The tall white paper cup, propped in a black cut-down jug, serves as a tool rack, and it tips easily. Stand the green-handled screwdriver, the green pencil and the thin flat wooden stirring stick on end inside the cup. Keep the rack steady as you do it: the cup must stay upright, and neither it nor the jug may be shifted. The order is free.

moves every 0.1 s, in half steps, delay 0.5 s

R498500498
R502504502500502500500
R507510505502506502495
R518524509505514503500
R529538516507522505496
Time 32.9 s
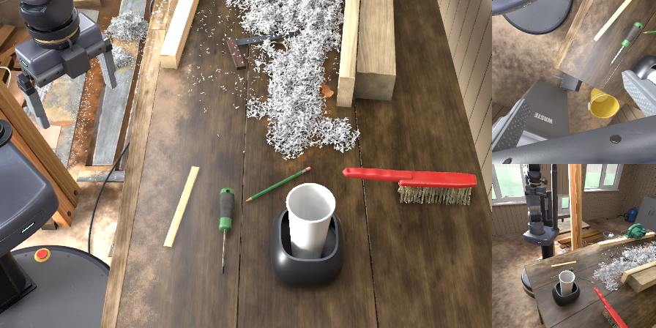C549 R425670430500600500574500567110e344624448

R538554522509528507500
R543562528511532506495
R547566529511534504500
R547566529513536504496
R547566529513536504500
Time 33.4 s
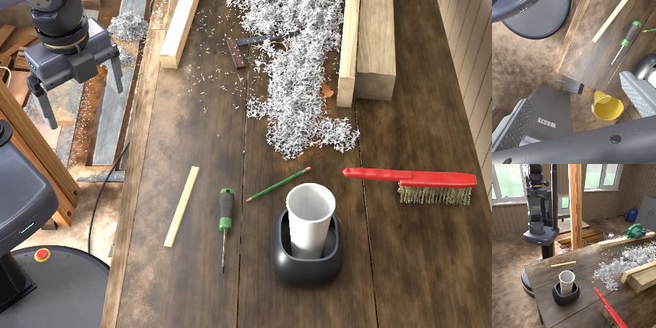C549 R429675432498600503581500559101e348624447

R547564527512536502496
R547566529512536502500
R547564527514536502495
R547564527514536500500
R547564527514536498496
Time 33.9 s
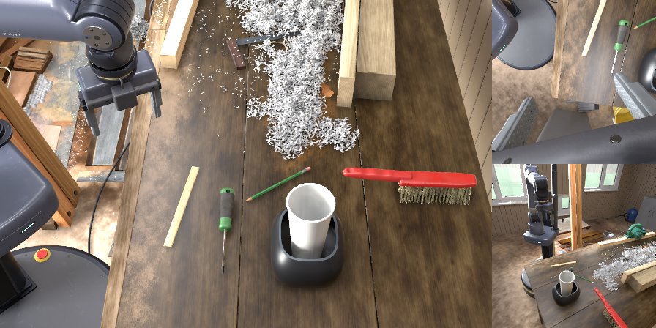C549 R442693440495599515595500531092e362627445

R545564529514534498500
R547564529514534498495
R547564529514536496500
R547566529513536494496
R545564527511536494500
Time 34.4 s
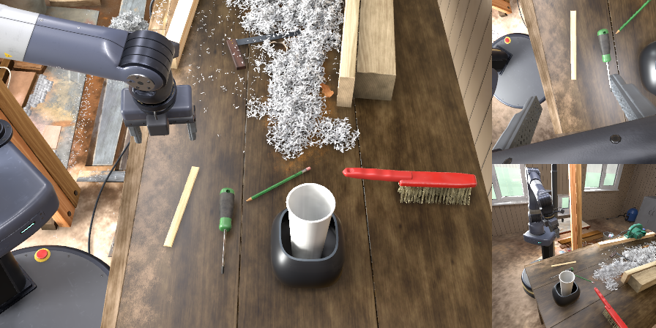C549 R456711448501596528600500497079e375631443

R545562527511536494495
R547564529513536492500
R547564529513534492496
R545564527511534492500
R547564527511536490496
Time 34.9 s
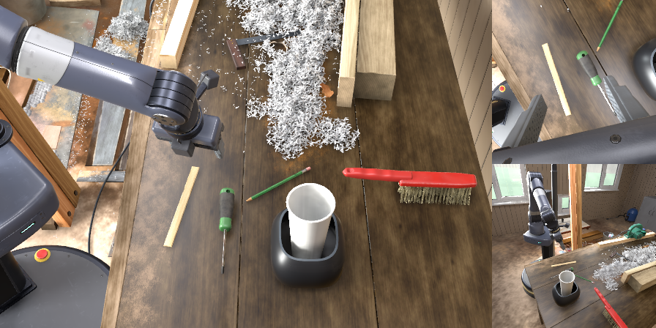C549 R469730456514592537593500464070e387636443

R547564529510536488500
R547564529508536489495
R543560528507534491500
R538552524507530491500
R529540518505522491500
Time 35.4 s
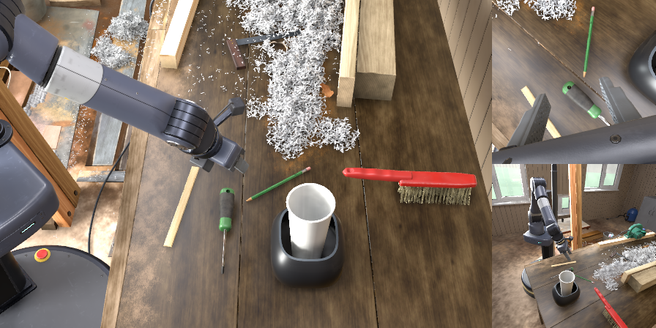C549 R482748464533586540576501435057e398644445

R518524511503514493500
R509512507501508496500
hold
hold
hold
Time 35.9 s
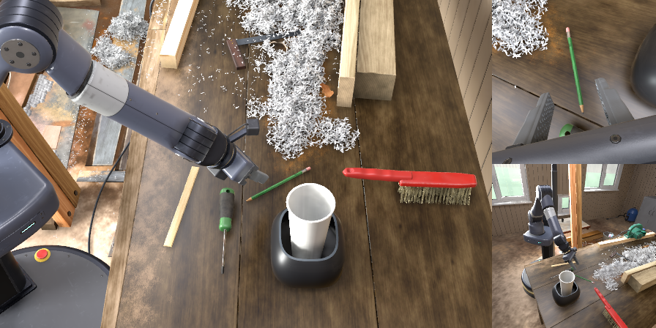C549 R494763471550580533555500416052e408653450

hold
hold
R496496499
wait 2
R498500500
R496508501
R494520499500500500487
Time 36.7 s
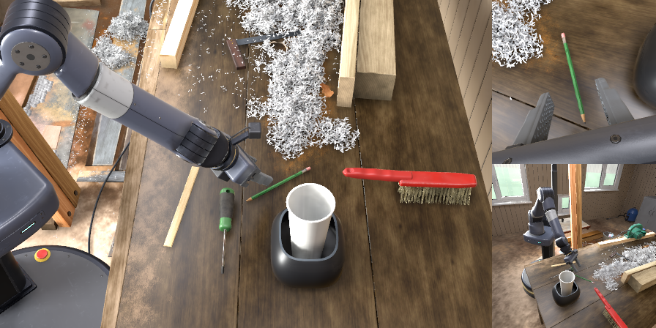C549 R495765472553579532552500414052e409655451

R490540498
R488556498500500500476
R488562498
R490560498
R492548499
R494532499
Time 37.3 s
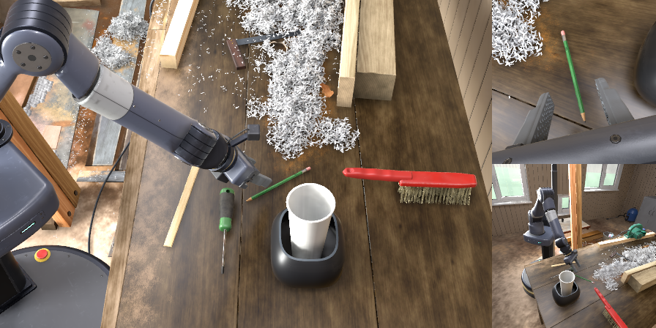C549 R494768472553579532552500414052e411657451

R496518501
R498508500
hold
hold
R498504498
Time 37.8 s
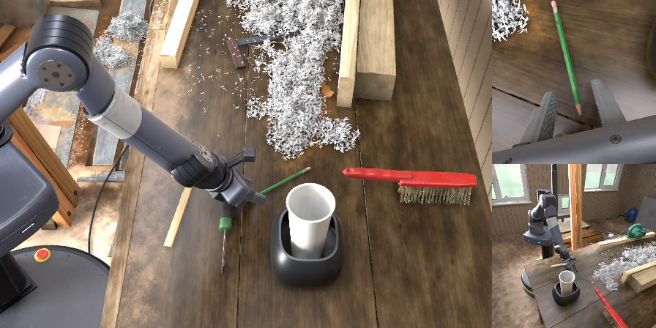C549 R492783471552579532552500414034e417665451

R498506498
hold
hold
R498506500500500500472
hold
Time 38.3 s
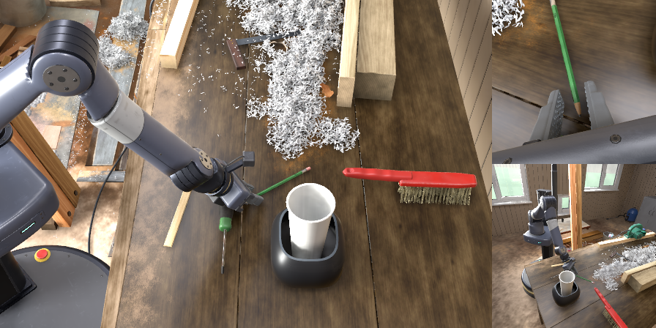C549 R492785471553579532552500414028e418666451

hold
hold
hold
hold
R501502496
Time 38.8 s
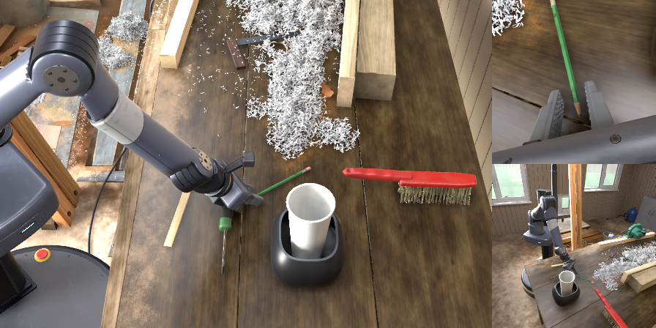C549 R492785472553578533552501415026e418666451

R499494496
R500480498498500500500
R496462501496496503500
R492454499497490507500
R488454498495482509500
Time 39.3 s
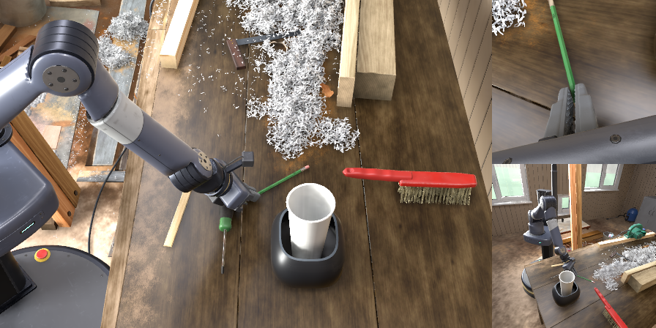C549 R492785472553578533552501415006e418666451

R485460496492476511500
R481468497488472514500
R477472497484470517500
R477472497484470517500
R477472495484470515500
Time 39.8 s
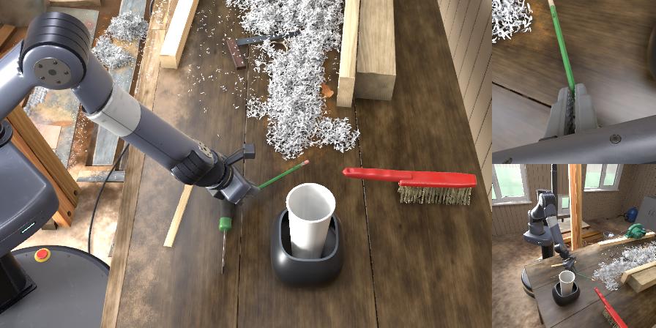C549 R491777471548581533556500417006e414660450

R479474495484470513500
R479474497484470513500
R479472497481470511500
R477472495481470509500
R477472497481468509500
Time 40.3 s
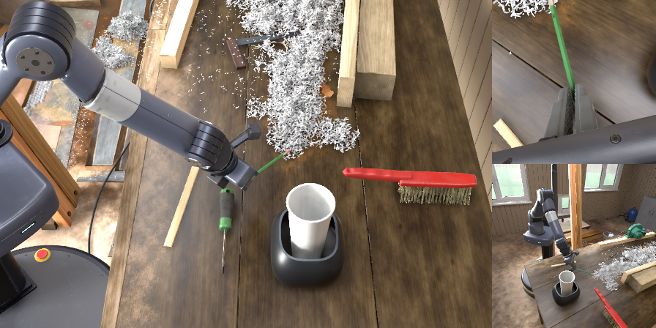C549 R486769471528590533576500435006e410656450

R479472497481468509500
R479474497479470507500
R481472497479470505500
R483468495479472505500
R493458491478472503500
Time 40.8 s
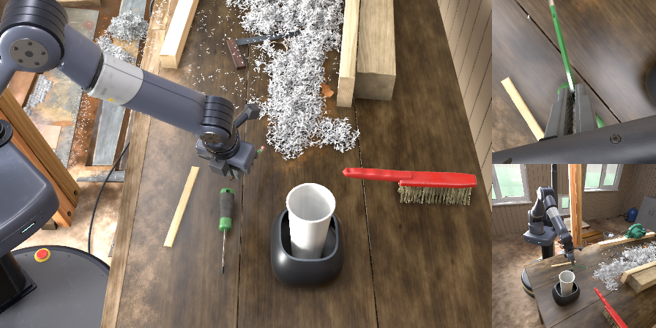C549 R480762470510597522591500459006e408653453

R508446489476474502500
R524434482474476502500
R537422478472478502500
R547412475472480500500
R553408474471480498500
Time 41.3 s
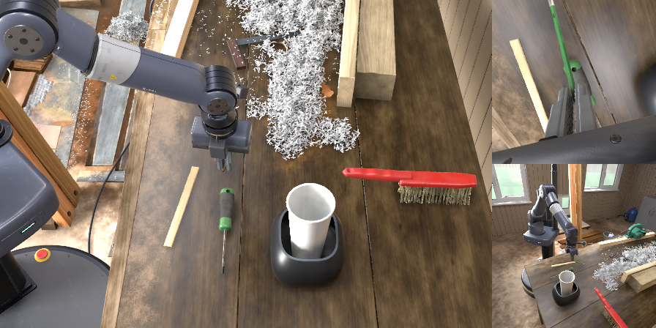C549 R476754468501600504599500486006e404650457

R552406472471478496500
R552408472471478494500
R552408472471480494500
R552410470470480492500
R553418461468480491500
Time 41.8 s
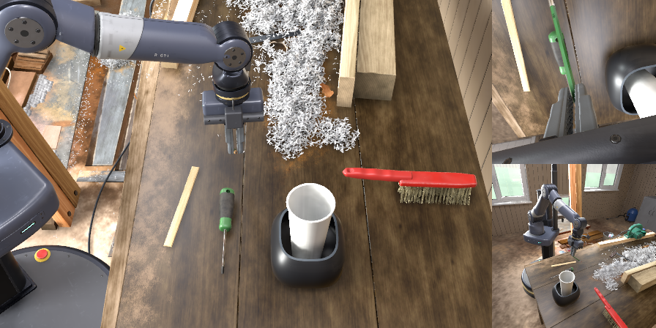C549 R485734463501598479600500508006e406652460

R553430451468482491500
R555444439468484491500
R554462429470486488500
R549474428472486488500
R541486435474488488500
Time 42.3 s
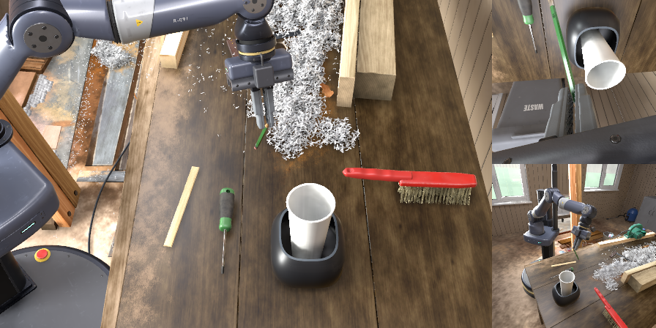C549 R500710455513589455596500527006e410658463

R530496449480492491500
R519502469489494494500
R509504482493496497500
R501500494
hold
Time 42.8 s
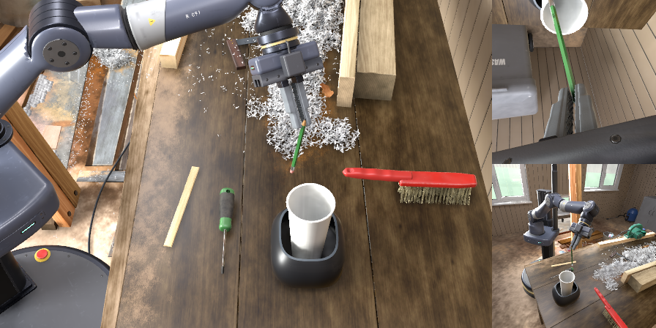C549 R514698438527571436592500540006e415664461

hold
hold
R496512501
R496528501
R498554500500500498500
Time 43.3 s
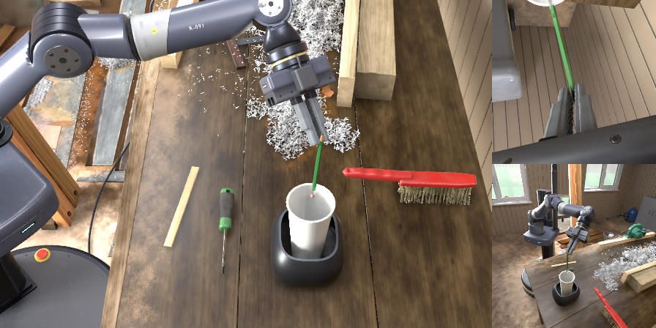C549 R519699432532565431590501543006e416665459

R498574498
R496588499
R496590501
R496588501
R498582500
R498560500
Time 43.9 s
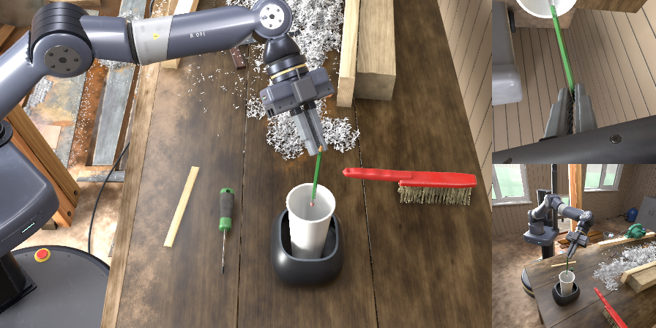C549 R519710432533564431590500543006e416665460

R496538499
R496516499
R498504500
hold
hold
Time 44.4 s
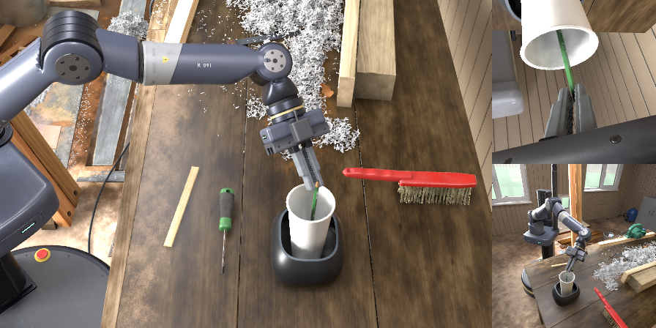C549 R519733432533564431590500543006e419670460

R497502496
R499510494
R498522490
R500532488
R500534488
R498534490
